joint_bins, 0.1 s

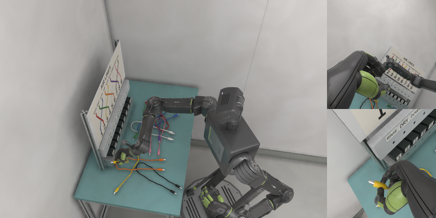R joints 80 32 -85 95 -142 89 -10, 628 -158 195, 70 32 -63, 10 -93 -36, 2, tips 18 34 106, 18 57 108, 7 45 63, -10 43 56, -22 41 51. L joints -48 14 29 135 143 -62 -31, 211 181 251, 8 -99 7, -86 -10 -51, 29, tips 15 -25 125, 21 -69 125, 4 -69 125, -12 -69 122, -27 -71 109. Torso joints 453. Base. Camera 644 779 1746, -20 -61 -77, -94 33 -2

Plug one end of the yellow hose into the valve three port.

128 132 138 137 134 133 142 0 128 128 128 128 128 128 128 128 128 128 128 128 128 128 128 128 128 128 128 128 128 128 78 128 128 128 128 128 128 128 128 128 128 128 128 128 128 128 128 128 128 128
